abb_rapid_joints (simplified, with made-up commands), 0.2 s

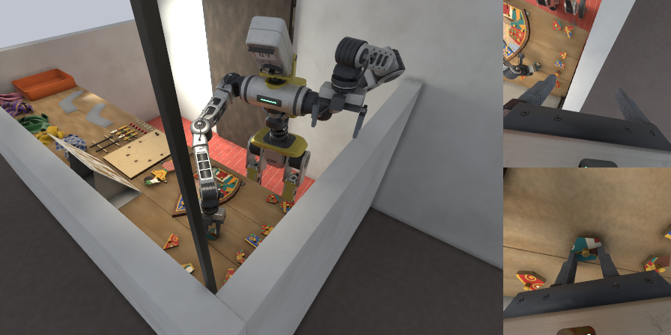R joints 73 1 -100 43 -98 63 -154, 571 -18 31, 14 5 -99, -34 94 0, 38. L joints -13 138 35 80 136 -108 19, 377 339 539, 0 0 -100, 0 100 0, 110. Torso joints 468. Base. Camera 1062 454 960, -65 -37 -66, -49 87 -1
T_ROB_R: MoveAbsJ [73.2,0.5,-99.9,42.9,-98.5,63.2,-153.9], v10, fine, tool0;
T_ROB_R: g_MoveTo 38.3;
T_ROB_L: MoveAbsJ [-13.0,138.4,35.2,79.6,136.0,-108.5,18.7], v10, fine, tool0;
T_ROB_L: g_MoveTo 110.0;
Set_torso [468.2];
Set_base [0.0,0.0,0.0];

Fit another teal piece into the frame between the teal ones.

T_ROB_R: MoveAbsJ [73.0,0.5,-100.0,42.8,-98.7,62.9,-153.9], v20, fine, tool0;
